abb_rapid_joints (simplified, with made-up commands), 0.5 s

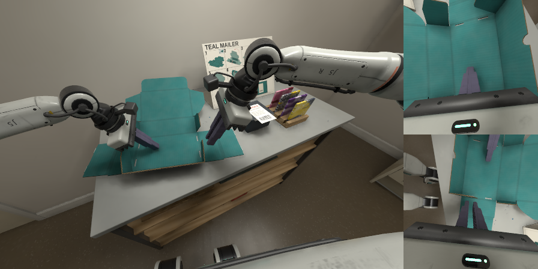R joints 100 45 -91 113 -80 74 -21, 437 -96 88, 11 32 -94, 99 -3 11, 12. L joints 91 46 -96 103 -85 60 -35, 500 106 19, 17 -41 -90, -98 -3 -17, 0. Torso joints 247. Base. Head -10 46. Camera 148 -15 417, 69 -12 -72, -17 -98 0
T_ROB_R: MoveAbsJ [100.2,45.1,-90.8,112.8,-79.9,73.7,-21.1], v10, fine, tool0;
T_ROB_R: g_MoveTo 12.4;
T_ROB_L: MoveAbsJ [91.4,46.3,-95.6,103.4,-84.7,59.7,-34.9], v10, fine, tool0;
T_ROB_L: g_MoveTo 0.0;
Set_torso [246.5];
Set_base [0.0,0.0,0.0];
Set_head [-10.0,45.9];

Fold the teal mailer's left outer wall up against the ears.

T_ROB_R: MoveAbsJ [104.8,16.1,-92.6,67.0,-69.7,98.9,-36.9], v400, fine, tool0;
T_ROB_R: g_MoveTo 103.4;
T_ROB_L: MoveAbsJ [90.7,45.9,-96.1,103.0,-84.9,59.4,-35.1], v20, fine, tool0;
T_ROB_L: g_MoveTo 0.2;
Set_base [0.1,0.0,0.0];
Set_head [-9.9,45.9];
